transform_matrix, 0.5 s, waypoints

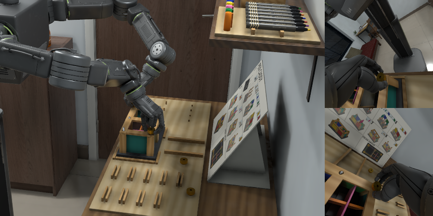R 533 -88 119, -1 1 -100, 97 -25 -1, 22, tips 9 21 104, 20 56 105, 5 55 105, -8 34 48, -18 34 44. L 444 92 119, 0 0 -100, 81 58 0, 22, tips 15 -22 104, 20 -56 106, 5 -56 105, -7 -34 49, -18 -33 44. Base. Camera 726 -1442 868, -11 89 -44, 99 14 4
right matrix: 0.251 0.968 -0.009 0.533 0.968 -0.251 0.005 -0.088 0.003 -0.010 -1.000 0.119; gripper: 0.022; thumb: 0.009 0.021 0.104; index: 0.020 0.056 0.105; middle: 0.005 0.055 0.105; ring: -0.008 0.034 0.048; little: -0.018 0.034 0.044
left matrix: -0.582 0.813 -0.001 0.444 0.813 0.582 0.000 0.092 0.000 -0.001 -1.000 0.119; gripper: 0.022; thumb: 0.015 -0.022 0.104; index: 0.020 -0.056 0.106; middle: 0.005 -0.056 0.105; ring: -0.007 -0.034 0.049; little: -0.018 -0.033 0.044
base: 0.000 0.000 0.000

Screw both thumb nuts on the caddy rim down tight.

right matrix: -0.627 0.779 -0.014 0.532 0.779 0.627 -0.005 -0.088 0.005 -0.014 -1.000 0.122; gripper: 0.033; thumb: 0.013 0.017 0.105; index: 0.020 0.061 0.105; middle: 0.005 0.062 0.105; ring: -0.008 0.033 0.051; little: -0.018 0.034 0.047
left matrix: -0.999 -0.051 0.000 0.444 -0.051 0.999 0.009 0.093 0.000 0.009 -1.000 0.122; gripper: 0.031; thumb: 0.013 -0.018 0.104; index: 0.020 -0.062 0.106; middle: 0.005 -0.062 0.105; ring: -0.008 -0.034 0.053; little: -0.018 -0.033 0.047
